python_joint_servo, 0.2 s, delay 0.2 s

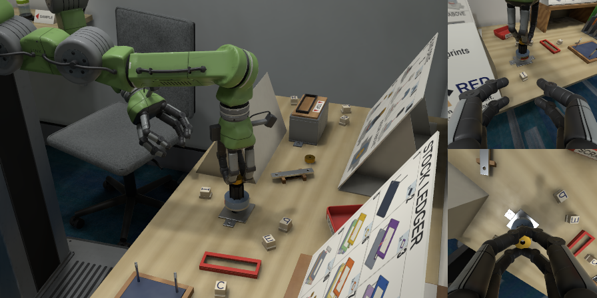R joints -3 28 45 21 141 117 -163, 639 -166 95, 0 0 -100, 60 -80 0, 0, tips 20 0 145, 18 7 148, -18 2 145, -18 -5 146. L joints -42 -20 16 112 147 65 -90, 462 -76 105, 73 -37 -58, -46 -89 0, 46, tips 18 31 147, 18 -31 147, -18 -31 147, -18 31 147. Torso joints 732. Base. Camera 900 -1093 741, -25 82 -51, 96 28 -3
right.servo_j([-0.055, 0.493, 0.794, 0.374, 2.461, 2.041, -2.842])
right.gripper.move(0.000)
right.move_thumb(0.020, 0.000, 0.145)
right.move_index(0.018, 0.007, 0.148)
right.move_middle(-0.018, 0.002, 0.145)
right.move_ring(-0.018, -0.005, 0.146)
left.servo_j([-0.738, -0.354, 0.281, 1.961, 2.571, 1.130, -1.574])
left.gripper.move(0.046)
left.move_thumb(0.018, 0.031, 0.147)
left.move_index(0.018, -0.031, 0.147)
left.move_middle(-0.018, -0.031, 0.147)
left.move_ring(-0.018, 0.031, 0.147)
torso.move(0.732)
base.move(0.000, 0.000, 0.000)

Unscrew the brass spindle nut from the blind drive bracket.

right.servo_j([-0.055, 0.493, 0.803, 0.363, 2.461, 2.041, -2.909])
right.gripper.move(0.039)
right.move_thumb(0.019, -0.027, 0.147)
right.move_index(0.018, 0.028, 0.147)
right.move_middle(-0.018, 0.029, 0.147)
right.move_ring(-0.018, -0.027, 0.147)
left.move_index(0.018, -0.030, 0.147)
left.move_middle(-0.018, -0.030, 0.147)
left.move_ring(-0.018, 0.030, 0.147)
